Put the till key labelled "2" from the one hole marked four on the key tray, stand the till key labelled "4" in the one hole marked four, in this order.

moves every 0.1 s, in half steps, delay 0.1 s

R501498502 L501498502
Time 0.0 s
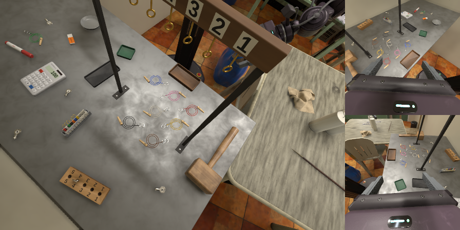C566 R453602408561559448442488419110e442552520 L572606357422563494497506600110e676585413

hold
L496500497496500502500
L485502490490498503500
L476504481487496505500
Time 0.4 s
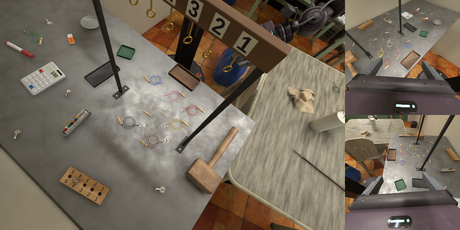C566 R453602408561559448442489419110e442552520 L570606355422562491496509599110e675585413

L466502475481494508500
L458498468478492510500
L452496462474490512500e477544483
L449492455472484515500
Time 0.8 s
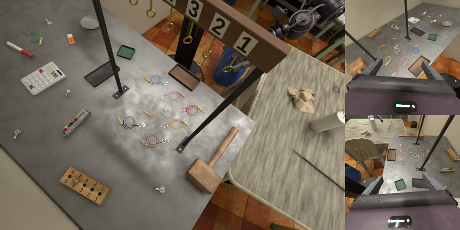C566 R453602408561559448442489419110e442552520 L561606348418553478490525596110e672592410

L448486453473480517500
L451480451474474519500e472550490
L459476449475468520500e468560495
L471476450479462520500e466562500
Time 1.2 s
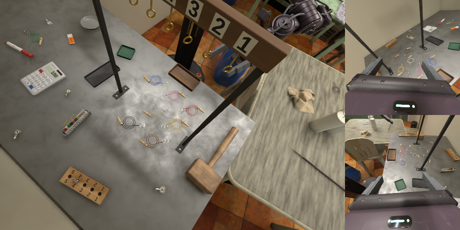C566 R453602408561559448442489419110e442552520 L550603337419535453467540586110e666603408

L486478453484456520500e463562504
L501486456493450520500e459564508
L518498461501448520500e457566512
L532512471509446518500e456564519
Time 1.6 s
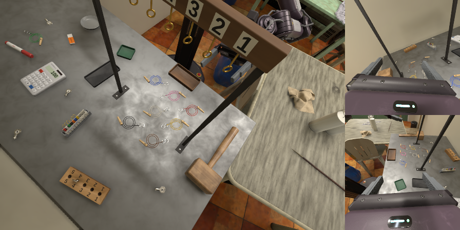C566 R453602408561559448442489419110e442552520 L549600326437521425434537566110e657616410

L545530483518446513500e454562525
L554546494526446511500e453558527
R504500503 L561560499533448512500e456548524
L565574503539450509500e462538518
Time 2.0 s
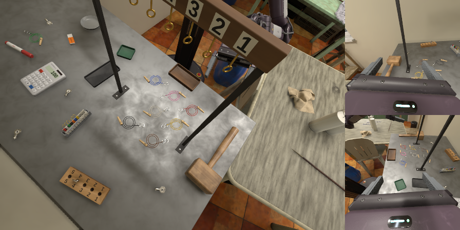C566 R453603408561559448442489419110e442552520 L560610324468533411410520539110e648629415

L564578513542452507500e465530515
L555578527544458506500e468524513
L545574537541464505500e472520511
L536566542539470504500e473518510
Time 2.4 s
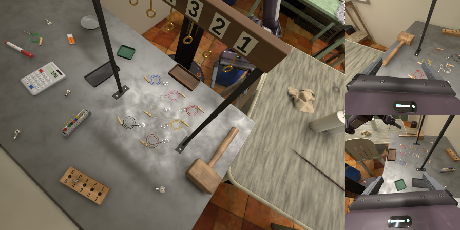C566 R453603408561559448442489419110e442552520 L571627329494560420401507513110e641635419

L525558543534476504500e475516509
L519546540529480503500
L514536534523484501500
L509524525517490502500
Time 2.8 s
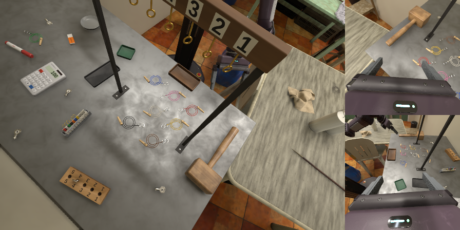C566 R453603408561559448442489419110e442552520 L575638337503576435400503499110e637638422

L506512515510494501500
hold
hold
hold
hold
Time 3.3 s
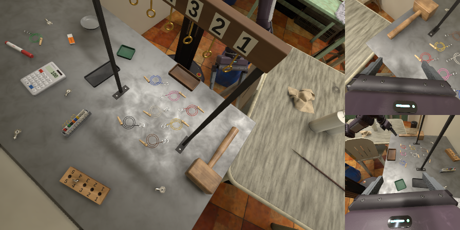C566 R453603408561559448442489419110e442552520 L576640339504579439400503496110e636639422

hold
L505498502
hold
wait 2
B502500497
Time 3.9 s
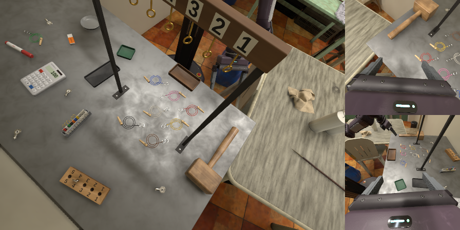C566 R453603408561559448442489419110e442552520 L576640339504579439400503496110e636639423

B509501489
B519502478
B529503467
B537504458
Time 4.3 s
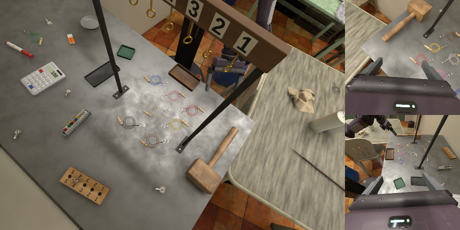C566 R447602408558559444437488423110e442552520 L566639331500579438400503503110e630639410

B543504450
B548504445
B550504442
B550504441
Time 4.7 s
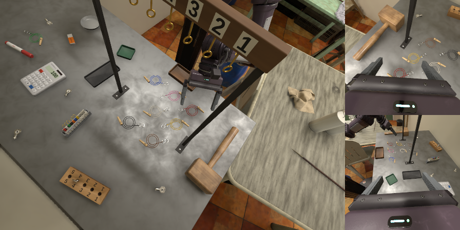C566 R431603407548559435425489434110e445552519 L535640312490579440402503519110e612639380

B549504442
B546504446
B541504453
B534503461
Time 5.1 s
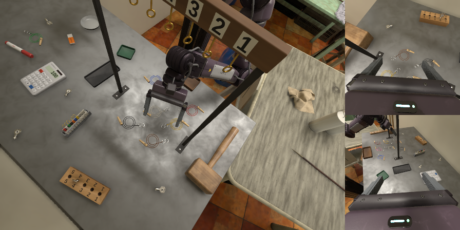C566 R415603410536559428415489448110e449552518 L502640299481579442406503535110e590639353

B525502471
B515502482
B506501492
hold
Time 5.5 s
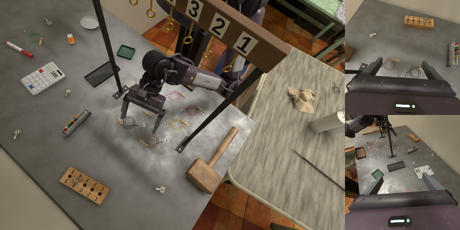C566 R409603412532559426412489453110e450552518 L489640296477579443409503541110e580639344

hold
hold
hold
hold
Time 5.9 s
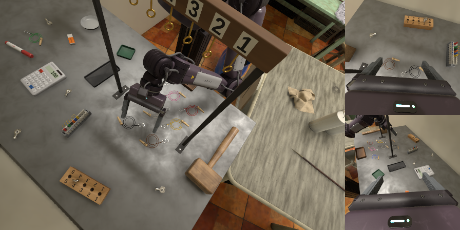C566 R410603412532559426412489453110e449552518 L489640296477579443409503541110e580639344

hold
hold
hold
hold
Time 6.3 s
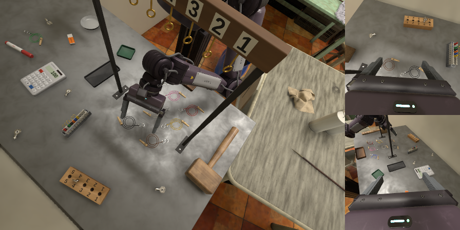C566 R410603412532559426412489453110e449552518 L489639296477579443409503541110e580639344

L484492484499500502493
L465486466498502503480
L445486449496502502500
L433488438496502502467
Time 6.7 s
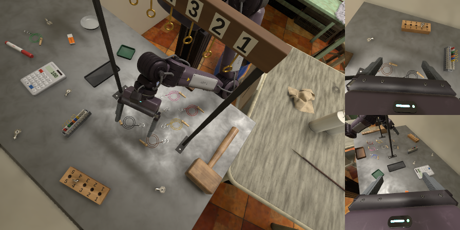C566 R410603412532559426412489453110e449552518 L482637289476578442409502542110e572638342

L427492434495502504500
L427500434494502505466
L430508433494502505500
L430516433495504507483
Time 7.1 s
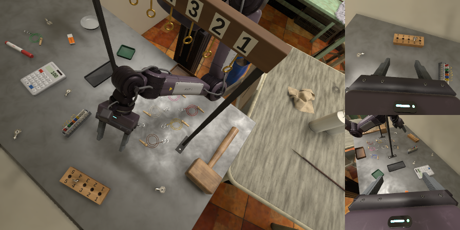C566 R410603412532559426412489453110e450552518 L465638274473575440410502543064e557634337

L430526436495504507500
L433534438494502505492e441472490
L442534447495502504500
L454530458495502504496
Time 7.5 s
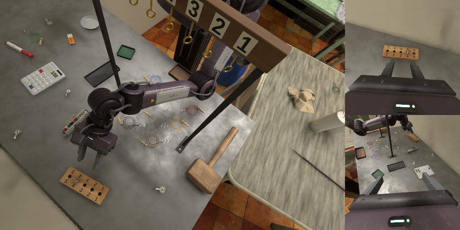C566 R410603412532559426412489453110e450552518 L449645260470572438410501544044e544628335

L469524471
L482516480
L493508490
hold
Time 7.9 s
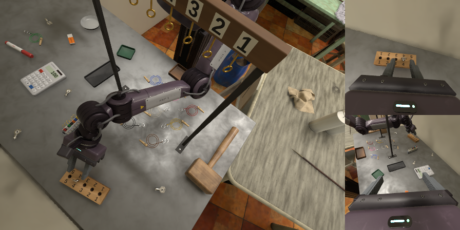C566 R410603412532559426412489453110e450552518 L444649255469571437411500545040e539624334

hold
L504498501
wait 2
L497510493499502502497
L492522484499502502493
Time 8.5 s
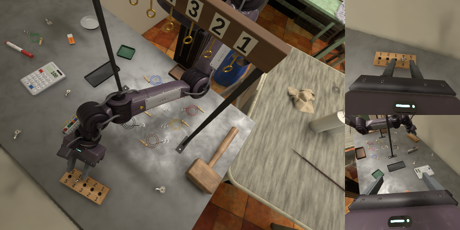C566 R410603412532559426412489453110e450552518 L444649255468571437411500545040e539624334

L488532479
L487536481500502500500
L492532487
L499524494
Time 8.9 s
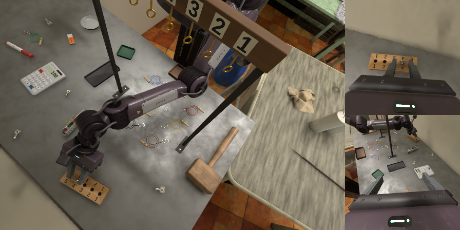C566 R410603412532559426412489453110e450552518 L440657251467571437411500546033e535622333

L501512498
L503504500
hold
hold
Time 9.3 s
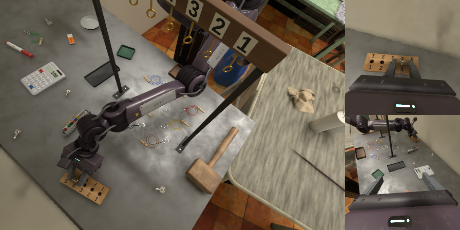C566 R410603412532559426412489453110e450552518 L440660250467571437411500546033e535621334

hold
L504498501500500500492
hold
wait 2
L502498501502500501492
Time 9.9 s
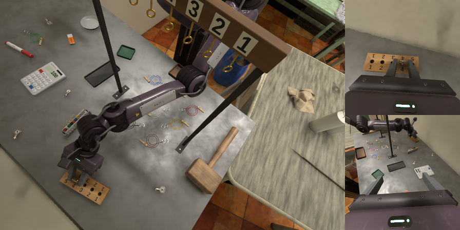C566 R410603412532559426412489453110e450552518 L440660250467571437411500546025e535621334

L502498501502500501492
L503498500499500502492
hold
L504498501500500500492
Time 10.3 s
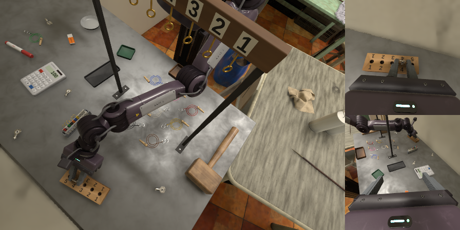C566 R410603412532559426412489453110e450552518 L440660250467570437411500546021e535621334

hold
hold
L502486501
L503470502
L506450502
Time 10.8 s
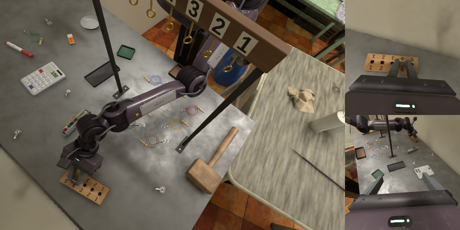C566 R410603412532559426412489453110e450552518 L440657250467570437411500546021e536621333

L511440505e501500498
L534450529497498505500e533530509
L561472556491494509500e574554516
L576486569490494515500
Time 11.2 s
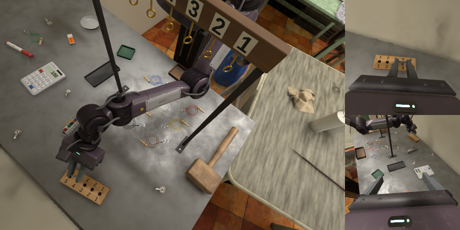C566 R410603412532559426412489453110e450552518 L447647257466567434411498545021e545628335

L574494575490496517500
L572498578491498520500
L569498579490500525500e610530529
L568498580493504527500
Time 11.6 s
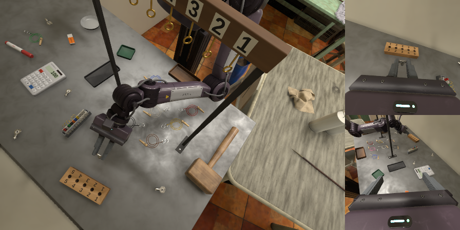C566 R410603412532559426412489453110e450552518 L463645273457556429411487544021e570637340

L569498583498506528500
L568498585504508530500
L563500581511512530500e603506580
L554504575518514527500e589500585
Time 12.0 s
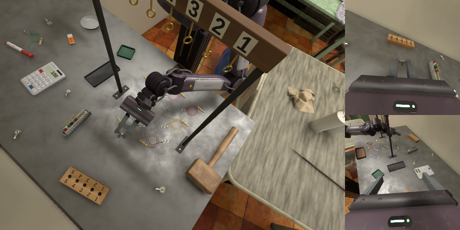C566 R410602412532559426412489453110e449552518 L477645292441546434419467549021e594639353

L548506571523516523500e576492576
L539506562529516518500
L531508554532514513500
L524508549536512508500
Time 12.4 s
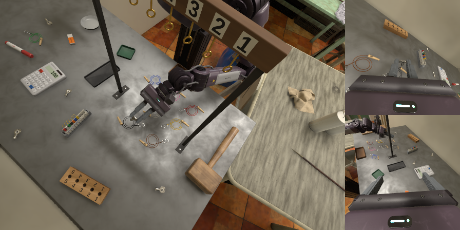C566 R410603412532559426412489453110e449552518 L486646306428548451431446548021e607637366

L519508545537512507500
L517508542538510502500
L516508540537508499500
L512508538538504498500
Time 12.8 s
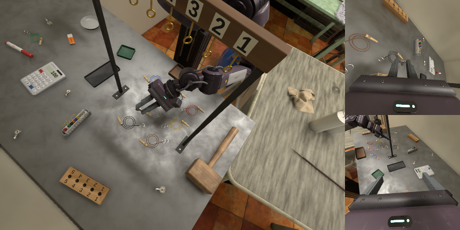C566 R410603412532559426412489453110e449552518 L489647315423557471436433536021e608636365

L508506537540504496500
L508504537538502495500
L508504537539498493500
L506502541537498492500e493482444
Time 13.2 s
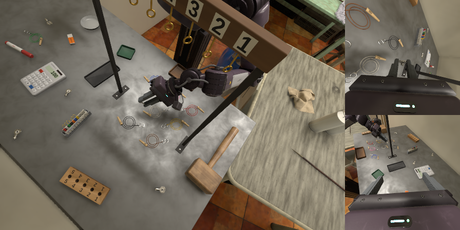C566 R410603412532559426412489453110e449552518 L491648324425566489433427516021e605636356

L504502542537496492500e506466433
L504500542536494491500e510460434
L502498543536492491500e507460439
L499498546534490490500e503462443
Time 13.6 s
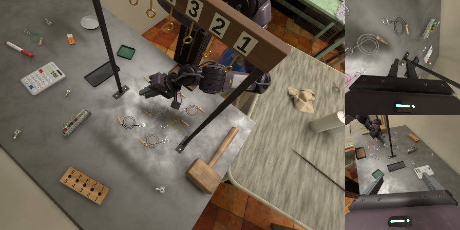C566 R410603412532559426412489453110e449552518 L491648333430571505428431493021e606627342

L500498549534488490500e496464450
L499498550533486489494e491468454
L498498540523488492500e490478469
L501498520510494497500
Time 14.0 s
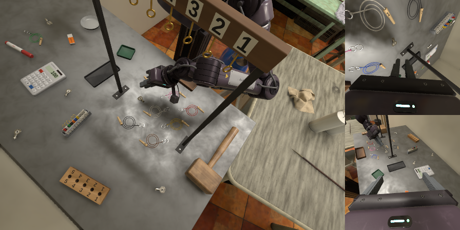C566 R410603412532559426412489453110e449552518 L490648343435575514425440471013e605621333

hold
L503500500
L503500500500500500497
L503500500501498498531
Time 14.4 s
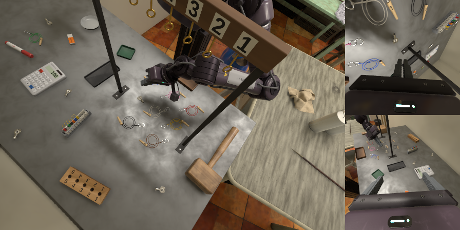C566 R410603412532559426412488453110e449552518 L490648344435575515425441470000e605620333

L500502497506494495500e491488481
L498508496510490490500e482480467
L497512493516486484500e471482465
L496514492518482481500e463486466
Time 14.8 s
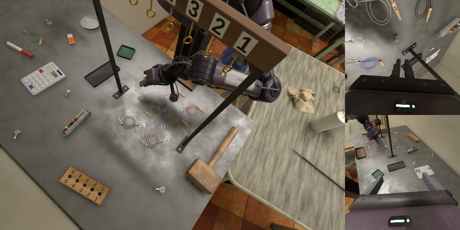C566 R410603412532559426412489453110e449552518 L489650343440578516423450460025e601617327

L495514494518480481500e460488469
L496516495518480481500e462488473
L497514493521482481500e461488475
L496514492521482481500e463486476
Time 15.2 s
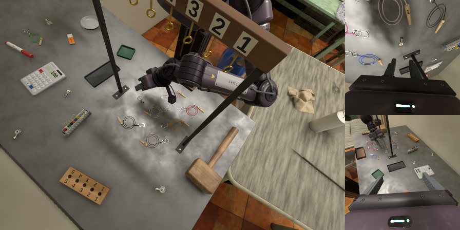C566 R410603412532559426412489453110e449552518 L488654341450584520425469442035e593614321

L496514492518482481500e465486477
L496514495518482481500e463486479
L496516495519480479500e465486480
L496520495517482483500e472486485
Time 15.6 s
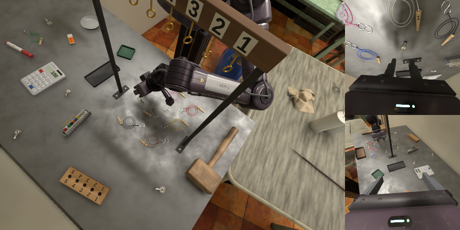C566 R410603412532559426412489453110e449552518 L486657340459588526431490428035e585611316

L498534496514488488500e483490490
L500542497509492491500e489492495
L501532498e497494498
L503520500e502494497
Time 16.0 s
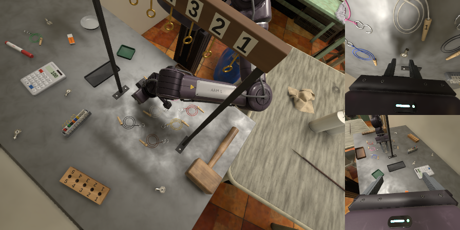C566 R410602412532559426412488453110e449552518 L485665339464588530436500423035e583609315

L503514500500500500500e501494496
L503510500e500496497
L503506500e498498499
hold
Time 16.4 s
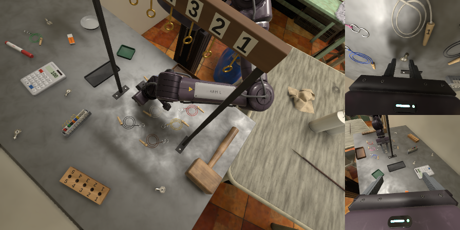C566 R410603412532559426412488453110e449552518 L485667339464588530436500423035e583608314

L503504500
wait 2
L500502500500500500465
L498502499
hold
